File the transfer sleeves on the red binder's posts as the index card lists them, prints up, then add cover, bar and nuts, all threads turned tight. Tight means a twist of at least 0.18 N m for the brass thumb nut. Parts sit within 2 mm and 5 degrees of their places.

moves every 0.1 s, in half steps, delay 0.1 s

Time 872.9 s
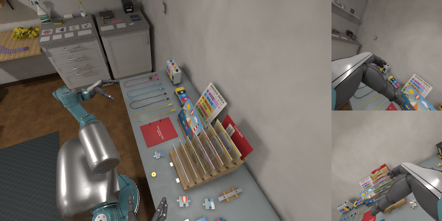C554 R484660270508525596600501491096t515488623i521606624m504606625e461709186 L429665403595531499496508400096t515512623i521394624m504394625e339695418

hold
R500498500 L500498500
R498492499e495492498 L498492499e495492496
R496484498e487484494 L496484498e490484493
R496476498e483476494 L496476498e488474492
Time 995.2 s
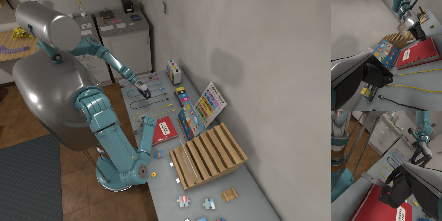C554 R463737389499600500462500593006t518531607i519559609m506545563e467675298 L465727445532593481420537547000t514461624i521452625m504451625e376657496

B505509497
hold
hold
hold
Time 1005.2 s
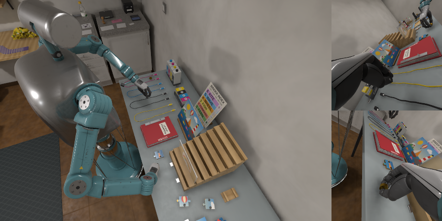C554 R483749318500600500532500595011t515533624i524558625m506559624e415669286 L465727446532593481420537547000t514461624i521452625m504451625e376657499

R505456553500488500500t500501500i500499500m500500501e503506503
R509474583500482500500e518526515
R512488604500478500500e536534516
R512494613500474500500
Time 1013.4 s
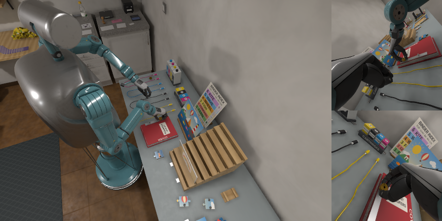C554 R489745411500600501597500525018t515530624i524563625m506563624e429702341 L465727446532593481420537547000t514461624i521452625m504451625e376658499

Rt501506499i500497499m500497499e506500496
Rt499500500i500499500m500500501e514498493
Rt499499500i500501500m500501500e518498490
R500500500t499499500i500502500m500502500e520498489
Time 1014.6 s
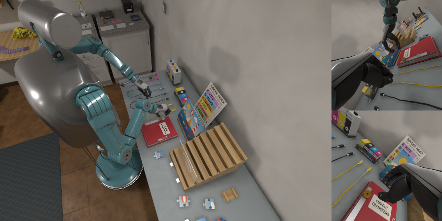C554 R495725406511599509590486542031t515524624i524570625m506570625e444697323 L465727446532593480420537547000t514461624i521452625m504451625e376658499

R511460457514470480500
R502470452514472480500
R491482448514472480500
R481496441513470482500
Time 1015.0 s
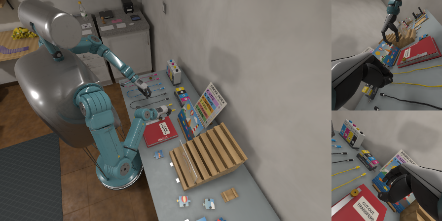C554 R496718396522595522576469557032t515524624i524570625m506570625e445686302 L465727446532593480420537547000t514461624i521452625m504451625e376658499

R464514433513470482500
R452530428513472482500
R442544425512476483500
R437552430510480487500
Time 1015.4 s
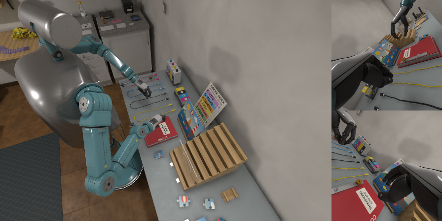C554 R487723382528589535558455568032t515524624i524570625m506570625e430671285 L465727446532593480420537547000t514461624i521452625m504451625e376657499

R442552443506486492500
R454544457505490494500
R471526476 Lt501498499
R489510491
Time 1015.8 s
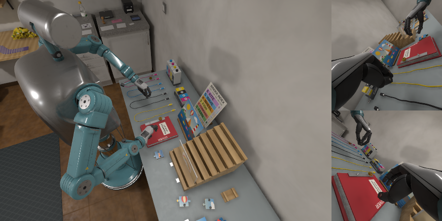C554 R477732373529586541550449570032t515524624i524570625m506570625e414668286 L465727446532593481420537547000t514461624i521452625m504451625e376658499

R498502499
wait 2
R500500500
hold
R500500500500498500500
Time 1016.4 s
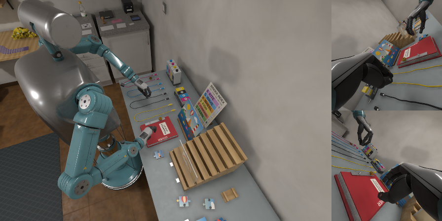C554 R477732373529586541551450570032t515524624i524570625m506570625e414668286 L465727446532593481420537547000t514461623i521452625m504451625e376658499

R501500503 L498500504 B500499499
R499500506 L496500505500498500500 B500499497
R499500508500498500500 L495500506 B500499496
R498500510 L491500509500498500500 B500498494
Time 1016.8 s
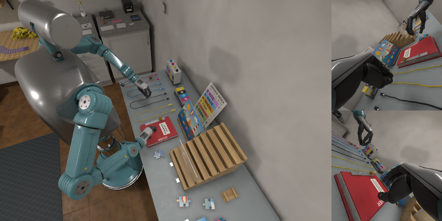C554 R477732373529586541550450570032t515524624i524570625m506570625e414668285 L465727446532593481420537547000t514461623i521452625m504451625e376658499

R498500514500498500500 L490500513500498500500 B500497493
R500500515500496500500 L490500513500496500500i501498500 B500497492
R499500517500496500500 L486500516500496500500 B500497491
R495500520500496500500 L483500519500496500500 B500496489
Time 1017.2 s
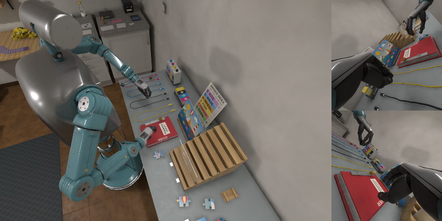C554 R477732373529586541550450570032t515524624i524570625m506570625e415670284 L465727446532593481420537547000t514461623i522452625m504451625e376658500

R494500524500494500500 L482500520500496500500i500497500 B500496487
R497500525500494500500 L482500520500494500500i500497500 B499495486
R497500527500494500500 L480500524500494500500i500497500 B499495486
R494498528500494500500 L477500527500494500500 B500494485
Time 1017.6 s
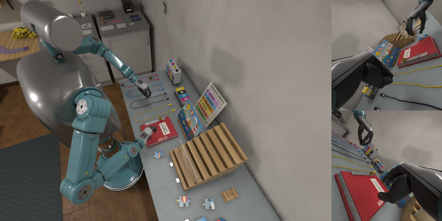C554 R477732372529586541550450570032t515524624i524570625m506570625e416672281 L465727446532593480420537548000t514461623i521452625m504451625e376659500

R494498532500492500500 L476500529500492500500 B500494483
R495500535500492500500 L476502529500492500500 B500494482
R495500535500492500500 L475502530500492500500 B500494481
R493500534500492500500 L472500533500492500500 B500493481
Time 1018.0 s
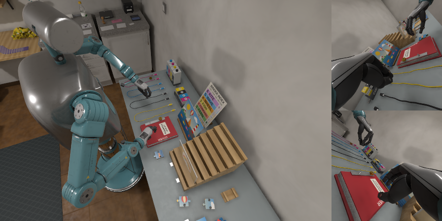C554 R477732372529586541550450570032t515524624i524570625m506570625e417675279 L465727446532593481420537548000t514461623i521452625m504451625e376659500

R494500537500492500500 L472500533500492500500 B499493480
R493500539500492500500 L471500535500492500500 B499492479
R493500541502490501500 L469500534500492500500 B500492478
R493500541502490501500 L468500536500490500500 B500492477
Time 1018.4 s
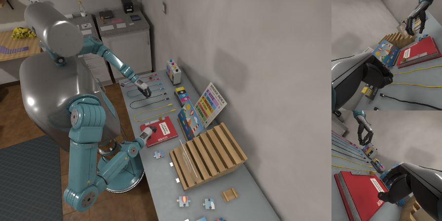C554 R477732372529586541550450570032t515524624i524570625m506570625e419678276 L465727446532593481421537548000t514461623i521452625m504451625e377659500

R494500543500490500500 L469500539500490500500 B500492477
R491500544500490500500 L467500540500490500500 B500492477
R491500544500490500500 L467500538500490500500 B499492477
R492500542499490502500 L467500540500490500500 B499492476
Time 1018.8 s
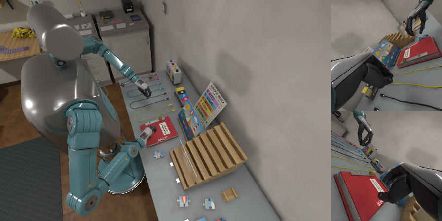C554 R477732372530586541550449570032t515524624i524570625m506570625e420682273 L466727446532593481420537548000t514461623i521452625m504451625e377658500

R491500544500490500500 L465500539500490500500 B500491475
R493500545500490500500 L465502539500490500500 B500491475
R495500546500490500500e541514516 L467502540500490500500 B500491476
R493498545500490500500 L467500540500490500500 B499492476
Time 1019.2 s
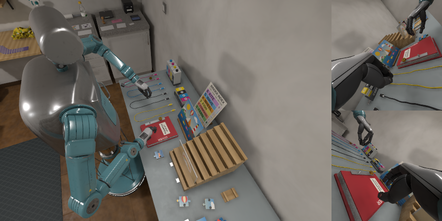C554 R477732372530586541551450570032t515524624i524570625m506570625e422685271 L466727445532593480421537548000t514461623i521452625m504451625e378656498

R491500544500490500500 L466500542500490500500 B499492476
R491500544502490501500 L467500540500490500500 B500492476
R494500543502490501500 L467500540500492500500 B500492477
R494500543500490500500 L469500539500492500500 B500492477
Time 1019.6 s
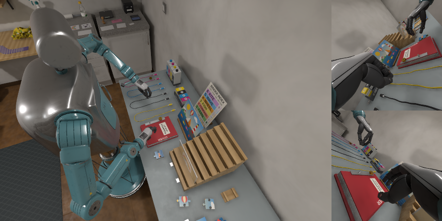C554 R477732372530586541551449570032t515524624i524570625m506570625e422688270 L466727446532593480421537548000t514461623i521452625m504451625e379653497

R492500542500490500500 L469500539500490500500 B499492477
R492498542500490500500 L468502536500490500500 B499492477
R493498541500490500500 L468500536500490500500 B500492478
R493500539499492502500 L471500535500492500500 B500492479
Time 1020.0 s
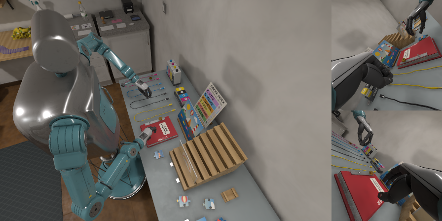C554 R477732371530586541551449570032t515524624i524570625m506570625e422691269 L466727445532593480421537548000t514461623i521452625m504451625e381650495

R496500538499492502500 L474500534499492502500 B500493480
R495500535500492500500 L474500532500492500500 B500493481
R493500534500492500500 L473500530500492500500 B500494482
R494500532500492500500 L476502529500492500500 B499494483
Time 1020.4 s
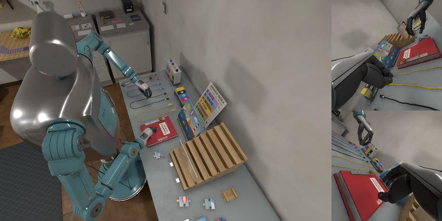C554 R477732371530587540551450570032t515524624i524570625m506570625e422693269 L466727445531593480421537548000t514461623i521452625m504451625e383647493

R495500531500492500500 L479502528500494500500 B499494483
R494500528502494501500 L479500528500494500500 B500494484
R497498527500494500500 L480500524500494500500 B500495486
R498500523500494500500 L482500520500494500500 B500496487
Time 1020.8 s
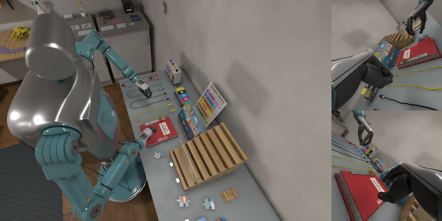C554 R477732371529587541551450570032t515524624i524570625m506570625e422694269 L466727445531593480421537549000t514461623i521452625m504451625e385644491

R496500523 L484500521 B500496488
R495500520500496500500 L485500519500496500500 B500496489
R499500517500496500500 L488502517500496500500 B500497491
R499500513500496500500 L490502513500496500500 B500497492
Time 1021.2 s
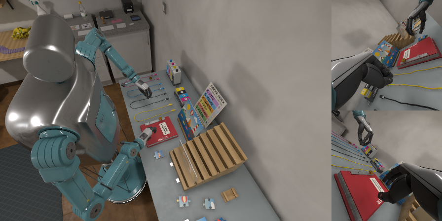C554 R477732371530587540552450569032t515524624i524570625m506570625e421695269 L466727445531593480421537549000t514461623i521452625m504451625e388641491

R497500512 L491500511 B500498494
R498500510500498500500 L492500507500498500500 B500498495
R499500508 L495500506500498500500t501497499 B500499496
R500500504
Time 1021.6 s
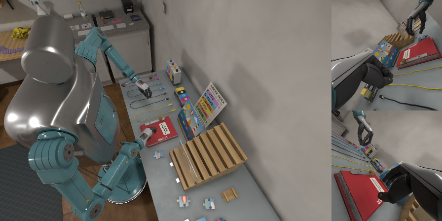C554 R477732371530587540552450569032t515524624i524570625m506570625e421696269 L467727445531593480421537549000t514461623i521452625m504451625e390639490

R501500503 L499500502
hold
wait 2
Lt501499500i501495501
Lt500509503i502487504m500493502
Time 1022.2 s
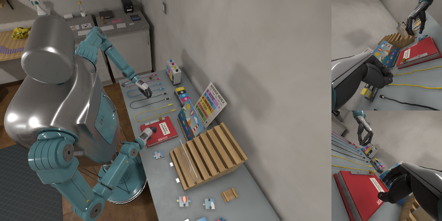C554 R477732371530587540552450569032t515524624i524570625m506570625e421696269 L466727445531593480421537549000t514461623i521452625m504451625e390639490

Lt500524504i504464504m499475505
Lt501542501i503448500m501456503
Lt501542497i501458497m502457499
Lt501530495m503472497
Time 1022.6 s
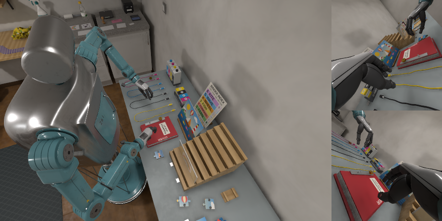C554 R477732371530587540552450569032t515524624i524570625m506570625e421696269 L466727445531593480421537549061t514491627i525412629m504418630e390639490

Li500487496m502486497
Lm501491497
Lt500502500m500494498
hold
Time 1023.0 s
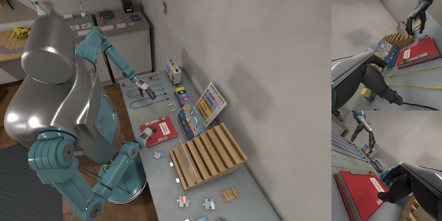C554 R477732371530587540552450569032t515524624i524570625m506570625e421696269 L467727445531593480421537549096t515513622i524397625m506396626e390639490

Lt501499501i499497499m500499500
L501504494500498500500t501490502i499502500m500504500
L500514471500490504500t500485502i500508500m500510500
L501526450501482507500t500487501i500511500m500512500
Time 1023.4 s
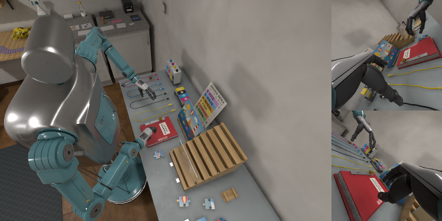C554 R477732371530587540552450569032t515524624i524570625m506570625e421696269 L467728444531593481420537548096t515509624i523399626m506396625e387644489

L499534440502478510500t500490500m500512500e394646408
L498536442501474512500t500495500i500508499m500512500e410644384
L502536452501468513500i500511500m500512500e434624374
L502538466502464514500t500499498i500512500m500512500
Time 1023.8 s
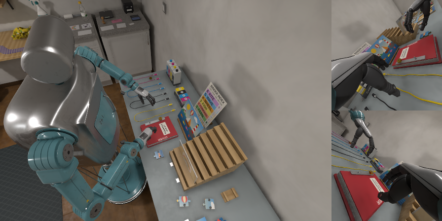C554 R477732371530587540552450569032t515524624i524570625m506570625e421696269 L466735433527595486411530534069t515495626i524411625m506412625e368672467

L501538492502464516500t500493499i500505500m500505500
L499536522502464516500t500489500i500505500m500505500
L498528558502466516500t500498500i500502500m500502500
L497520589501468513500t500489499i500509499m500508498
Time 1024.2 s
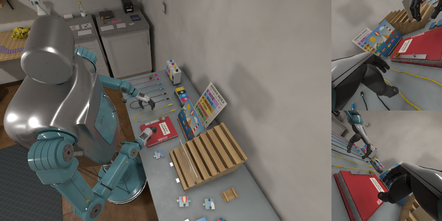C554 R477732371530587540552450569032t515524624i524570625m506570625e421696269 L466742434518598493402519509053t515488624i524421625m506421625e364684449

L498512607501472512500t500497500i500502500m500501500
L499506614502478510500t500499500
L498500616501482507500t500500501
L498496616502484505500t500499500
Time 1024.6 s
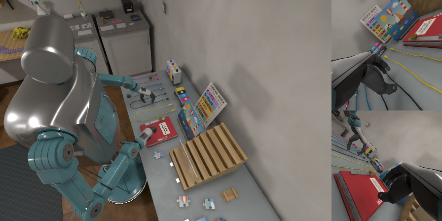C554 R477732371530587540552450569032t515524624i524570625m506570625e421696269 L465745456511599497401511491047t515485624i524424625m506423625e367681456

L498496616502486505500i500499500
L498496616502486505500
L498496616501488507500e526468549
L498494616501488507500e529466548
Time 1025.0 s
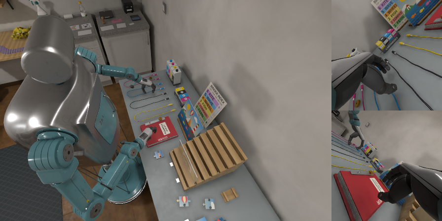C554 R477732371530587540552450569032t515524624i524570625m506570625e421696269 L465744480508600498402507481046t515483624i524423625m506423625e371674468

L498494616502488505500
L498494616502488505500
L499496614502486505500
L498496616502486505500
